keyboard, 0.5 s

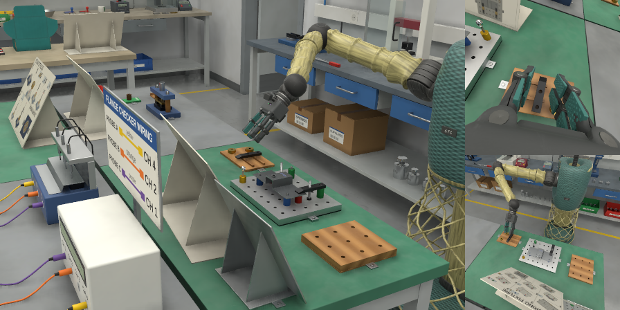R 83 645 1858, -65 68 -34, -45 2 89, 39. Camera 753, 0 37 93, 100 -1 0

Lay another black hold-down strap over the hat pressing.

> a6 f20 w6
